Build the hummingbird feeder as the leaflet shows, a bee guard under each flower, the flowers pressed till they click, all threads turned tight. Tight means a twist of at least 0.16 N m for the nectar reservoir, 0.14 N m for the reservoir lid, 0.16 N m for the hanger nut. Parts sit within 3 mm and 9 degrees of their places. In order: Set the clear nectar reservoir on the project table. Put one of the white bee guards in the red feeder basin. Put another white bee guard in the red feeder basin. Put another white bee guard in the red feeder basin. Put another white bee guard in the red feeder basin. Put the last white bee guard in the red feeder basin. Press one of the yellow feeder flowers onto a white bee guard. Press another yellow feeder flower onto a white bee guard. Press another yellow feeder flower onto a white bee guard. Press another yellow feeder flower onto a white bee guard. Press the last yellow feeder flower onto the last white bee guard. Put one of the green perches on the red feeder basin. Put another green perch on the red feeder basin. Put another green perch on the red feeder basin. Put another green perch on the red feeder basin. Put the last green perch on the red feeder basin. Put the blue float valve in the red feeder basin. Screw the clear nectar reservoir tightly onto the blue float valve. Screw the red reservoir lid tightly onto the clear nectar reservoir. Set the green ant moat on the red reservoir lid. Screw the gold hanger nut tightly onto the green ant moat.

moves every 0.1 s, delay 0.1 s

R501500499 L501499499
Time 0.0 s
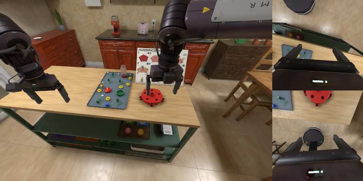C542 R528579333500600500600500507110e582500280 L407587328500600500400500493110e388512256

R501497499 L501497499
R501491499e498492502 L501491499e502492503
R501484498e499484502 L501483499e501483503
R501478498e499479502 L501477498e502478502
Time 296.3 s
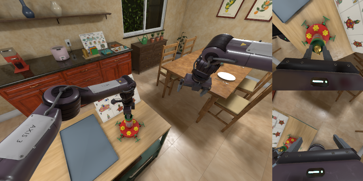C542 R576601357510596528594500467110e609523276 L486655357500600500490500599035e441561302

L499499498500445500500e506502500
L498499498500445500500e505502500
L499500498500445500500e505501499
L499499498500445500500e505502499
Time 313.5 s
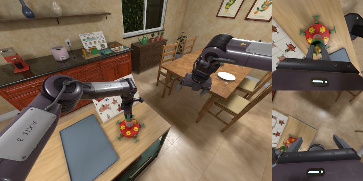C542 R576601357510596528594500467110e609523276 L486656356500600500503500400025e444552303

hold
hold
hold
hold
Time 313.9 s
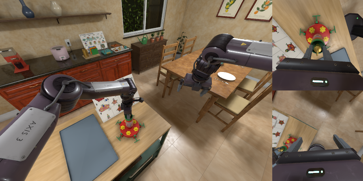C542 R576600357510596528594500467110e609523276 L486656356500600501503501400035e444551302

hold
hold
L499493498
L498485498499500500500
L498472498
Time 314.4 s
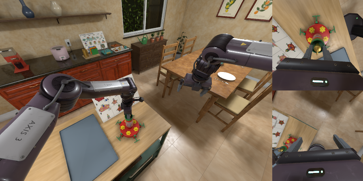C542 R576600357510596528594500467110e609523276 L486654356500600500503500400035e444551302

L498464497
L497463496
L495469493500500500535
L486481485
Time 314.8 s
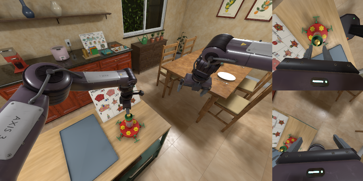C542 R576600357510596528594500467110e609523276 L485639356500600500503500400035e441542302

L477492475
L468498465
L463499460
L463499460
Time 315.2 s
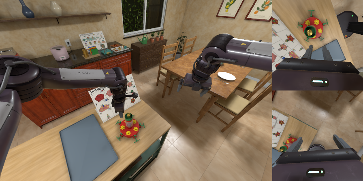C542 R576601357510596528594500467110e609523276 L475636344500600500503500400035e426536298

L468500464
L479500475
L489500486
L496500494
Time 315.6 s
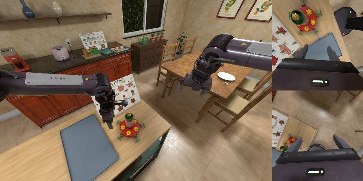C542 R576600358510596528594500467110e610523277 L464636332500600500503500400070e410534292

hold
hold
hold
hold
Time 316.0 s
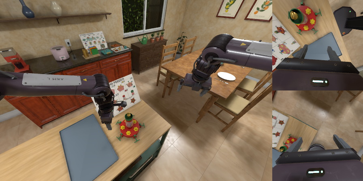C542 R576601357510596528594500467110e609523276 L463636330500600500503500400070e408534291

hold
hold
hold
hold
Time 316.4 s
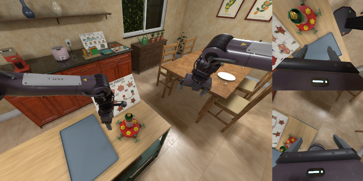C542 R576600358510596528594500467110e609523276 L463636331500600500503500400070e408534291

hold
hold
hold
hold
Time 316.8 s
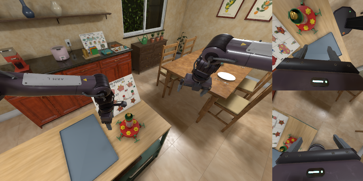C542 R576600357510596528594500467110e609523276 L463636331500600500503500400070e408534291

hold
hold
hold
hold
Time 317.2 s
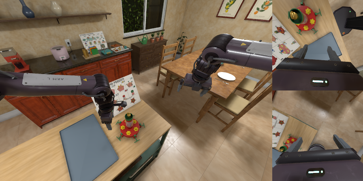C542 R576600357510596528594500467110e609523276 L463636331500600500503500400070e408534291

done
